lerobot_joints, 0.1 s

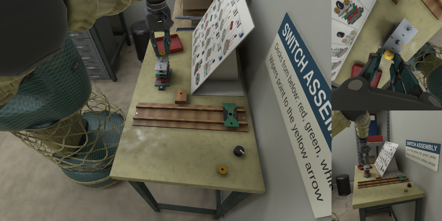R joints 125 24 71 119 -63 -73 -23, 546 57 107, 0 0 -100, -95 -31 0, 29. Torso joints 426. Camera 643 -550 521, -11 59 -80, 99 7 -8
{"j1.pos": 125.0, "j2.pos": 23.9, "j3.pos": 70.8, "j4.pos": 119.0, "j5.pos": -62.8, "j6.pos": -73.0, "j7.pos": -22.6, "grip.pos": 26, "t1.pos": 426.5}

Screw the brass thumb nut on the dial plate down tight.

{"j1.pos": 121.7, "j2.pos": 25.5, "j3.pos": 74.6, "j4.pos": 119.9, "j5.pos": -64.7, "j6.pos": -76.3, "j7.pos": -47.7, "grip.pos": 26, "t1.pos": 426.2}
